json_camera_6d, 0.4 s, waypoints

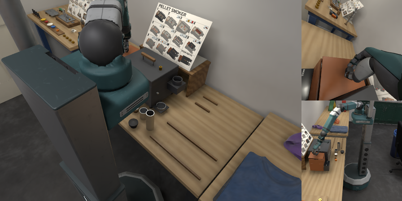R -165 -346 1315, 3 68 73, -9 -73 68, 17, tips 15 30 124, 21 61 126, 4 63 125. Base. Camera 1658, 1 -71 -70
{"arm": {"position": [-0.165, -0.346, 1.315], "rotation": [-0.996, 0.081, -0.038, -0.085, -0.725, 0.683], "gripper": 0.017, "thumb": [0.015, 0.030, 0.124], "index": [0.021, 0.061, 0.126], "middle": [0.004, 0.063, 0.125]}, "base": [0.000, 0.000, 0.000]}

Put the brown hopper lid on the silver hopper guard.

{"arm": {"position": [-0.165, -0.339, 1.320], "rotation": [-0.996, 0.084, -0.041, -0.090, -0.728, 0.680], "gripper": 0.002, "thumb": [0.018, 0.055, 0.115], "index": [0.020, 0.044, 0.119], "middle": [0.004, 0.055, 0.121]}, "base": [0.000, 0.000, 0.000]}
